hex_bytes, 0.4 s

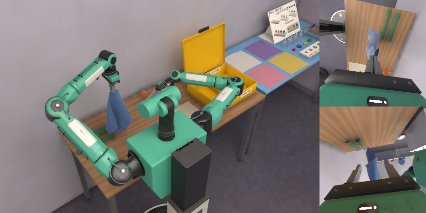R -56 1272 1456, -68 51 -53, 61 0 -79, 69. L -274 1068 1315, 1 100 0, -61 0 79, 2. Base. Camera 1519, -1 67 74, 100 1 0

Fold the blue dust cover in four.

7BC7FE87D7FD7B88045EC82080A7F97F380CA77FFF800800800
